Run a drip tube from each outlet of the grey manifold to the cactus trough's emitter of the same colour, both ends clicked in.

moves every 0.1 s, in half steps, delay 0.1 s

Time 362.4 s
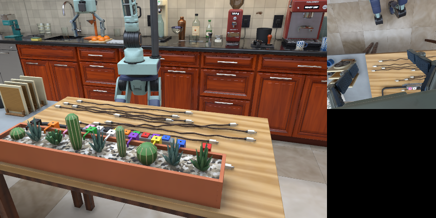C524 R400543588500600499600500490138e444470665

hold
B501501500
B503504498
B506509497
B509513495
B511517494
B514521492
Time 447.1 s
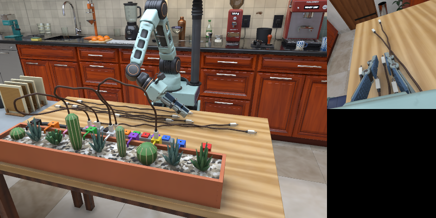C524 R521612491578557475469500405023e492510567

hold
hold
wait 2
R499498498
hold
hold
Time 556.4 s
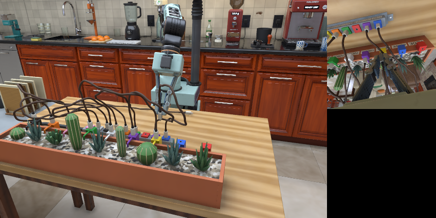C524 R503581429483584448596503474012e512517554

R565514426485506498500
R543524439
R523530456
R508532474
R498518489
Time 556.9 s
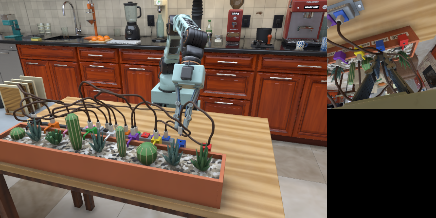C524 R514587415482580443596500471012e518527543

hold
hold
hold
R501504502498502501500
R503510501
R503512501
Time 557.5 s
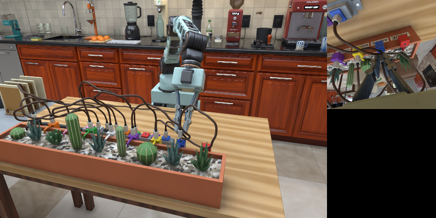C524 R514588415482580443596500470012e518527543

R500512500
R500508500
hold
R500504500500500500500
hold
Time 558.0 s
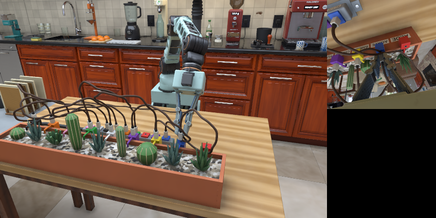C524 R514590415482579442595500470012e518527543

hold
R500516500504500500500
R502530499506500499500
R502546499509500499500
R500560500511500498500
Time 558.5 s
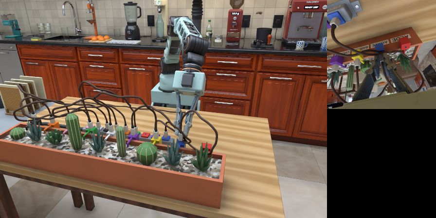C524 R514591415482580442595500470012e518528542

R500568500513500499500
R500570500
R500572500
R500568500
R500548500511500498500
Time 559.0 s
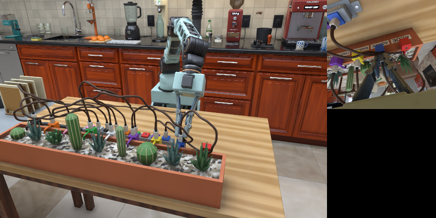C524 R514591415482579442596500470012e518529541

R500526500506500499500
R501510502503500498500
R501500502502500499500
R501496502
hold
